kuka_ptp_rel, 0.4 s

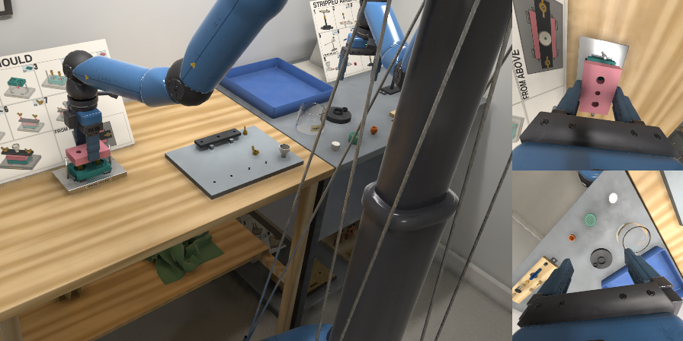R joints 15 12 99 0 -111 2, 486 -324 198, 0 0 -100, 30 96 0, 94. L joints 32 24 61 0 -85 71, 500 475 83, 0 0 -100, -97 -22 0, 56. Torso joints 845. Base. Camera -693 681 844, 71 -42 -56, -45 -89 10

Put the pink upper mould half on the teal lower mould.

L: PTP_REL {A1 0.06, A2 0.26, A3 -1.15, A4 -0.07, A5 0.87, A6 0.27}
L: GRIP(45.8)
